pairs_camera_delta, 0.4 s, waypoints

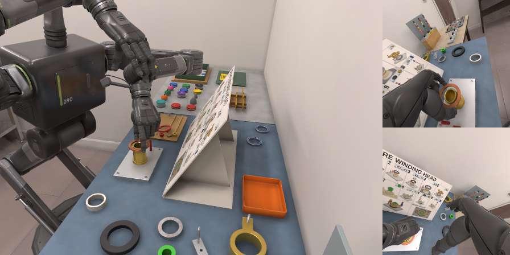R -143 -139 647, -4 87 50, 87 27 -41, 96, tips 15 -12 123, 21 106 124, 4 106 125, -13 107 122, -28 104 102. L -159 46 816, -12 91 40, -44 -41 80, 40, tips 15 -10 124, 15 -85 126, 6 -45 62, -10 -43 56, -22 -42 51. Base. Camera 533, 3 -87 -50

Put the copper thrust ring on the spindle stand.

R: position x=+0 y=+0 z=+0 | L: position x=-1 y=+8 z=+6 rotation rx=+0.0 ry=+0.0 rz=+0.0 grip=-16 thumb thumb_x=+0 thumb_y=-8 thumb_z=+0 index index_x=+0 index_y=+8 index_z=+0 middle middle_x=+0 middle_y=+1 middle_z=+0 ring ring_x=+0 ring_y=+0 ring_z=+0 little little_x=+1 little_y=+1 little_z=+1 | base forward=+0 left=+0 turn_left=+0.0
